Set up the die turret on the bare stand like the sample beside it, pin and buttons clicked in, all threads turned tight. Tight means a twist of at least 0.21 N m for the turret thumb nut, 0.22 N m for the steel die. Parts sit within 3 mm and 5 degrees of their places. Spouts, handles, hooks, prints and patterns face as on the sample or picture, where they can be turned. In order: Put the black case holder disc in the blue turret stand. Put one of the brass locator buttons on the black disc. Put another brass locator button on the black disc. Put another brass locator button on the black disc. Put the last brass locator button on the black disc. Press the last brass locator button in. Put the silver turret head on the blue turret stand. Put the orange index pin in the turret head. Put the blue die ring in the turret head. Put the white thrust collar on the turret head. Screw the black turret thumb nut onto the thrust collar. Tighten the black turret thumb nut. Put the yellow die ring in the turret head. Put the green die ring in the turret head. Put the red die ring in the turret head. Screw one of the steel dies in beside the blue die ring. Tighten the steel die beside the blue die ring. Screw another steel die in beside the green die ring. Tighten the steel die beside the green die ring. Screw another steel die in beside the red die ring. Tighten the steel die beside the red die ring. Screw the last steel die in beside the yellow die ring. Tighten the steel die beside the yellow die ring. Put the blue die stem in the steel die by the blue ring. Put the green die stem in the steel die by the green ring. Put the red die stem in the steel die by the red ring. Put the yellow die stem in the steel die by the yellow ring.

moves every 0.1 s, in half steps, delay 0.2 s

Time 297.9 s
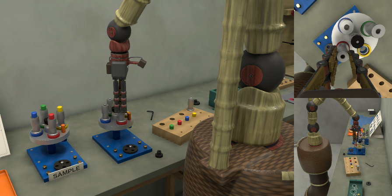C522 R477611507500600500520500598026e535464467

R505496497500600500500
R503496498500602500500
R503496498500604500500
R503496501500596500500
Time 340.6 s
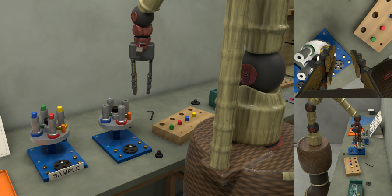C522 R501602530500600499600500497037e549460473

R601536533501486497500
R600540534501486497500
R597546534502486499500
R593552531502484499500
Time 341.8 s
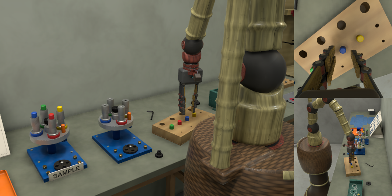C522 R545631547500600499597500526037e560472495

hold
hold
hold
R499496498
R496496498
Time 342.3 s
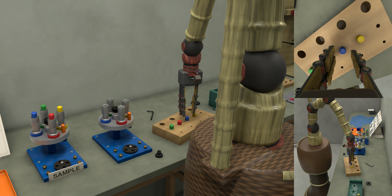C522 R545632547500600500596500527037e560473495

hold
hold
R502498499
hold
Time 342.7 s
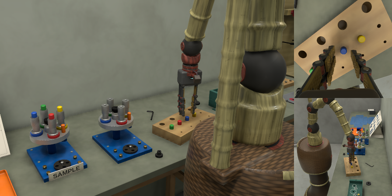C522 R545632547500600500596500527037e559473495

R502502499500500500491
R502508499
R504516500
R503524501
R502526499
R501520497
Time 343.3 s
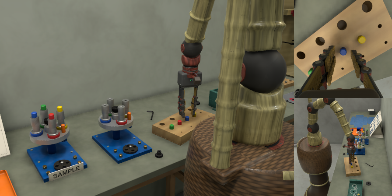C522 R545635547500600499596500527037e559475498

R501510497
hold
hold
R501498497
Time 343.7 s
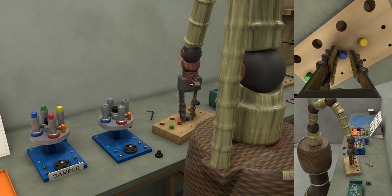C522 R545639547500600499596500527028e559477500

hold
R501498497500500500472
hold
hold
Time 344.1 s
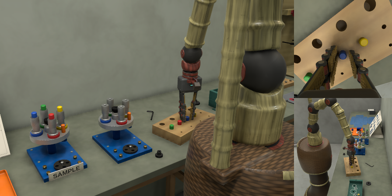C522 R545639547500600499596500527028e558477500

hold
hold
hold
hold
hold
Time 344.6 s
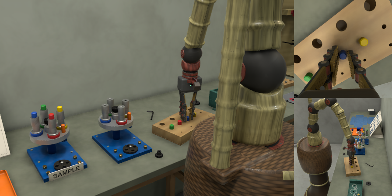C522 R545639547500600499596500527017e558477500

hold
hold
R500490500
R502480499
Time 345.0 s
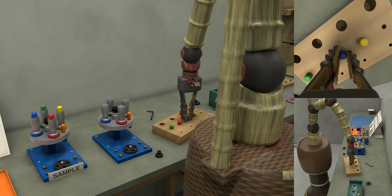C522 R545639547500600499596500527016e558477500

R501466497
R501452497
R492438495500494500500
R480428491500484500500
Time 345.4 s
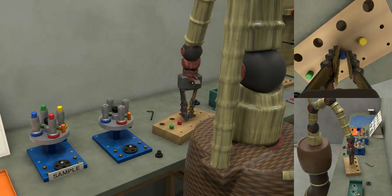C522 R545635547500600500596500527015e560473496

R459424481500478500500
R440428472500476500500
R424434465500478500500
R416444461498480501500
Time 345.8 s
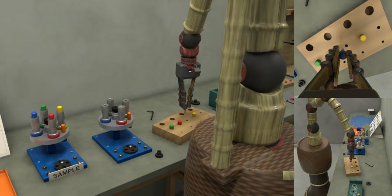C522 R539620544500600501593500538015e559465484

R412448461498482501500
R411454459498484501500
R409456460498484501500
R409458460497484502500
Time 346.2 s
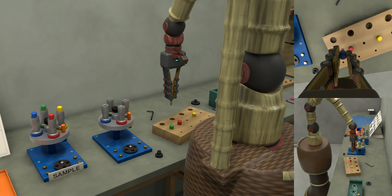C522 R521609536501600501586499551015e554460474

R409460460498486504500
R409460460499486503500
R410462458498486501500
R408462459498484501500
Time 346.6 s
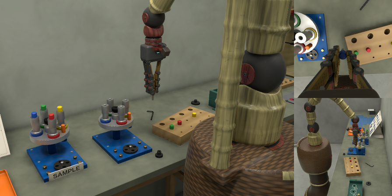C522 R502600528501600500580499560015e549458469

R406464460498484501500
R406468460499482503500
R408476459499480503500
R411486459498478501500
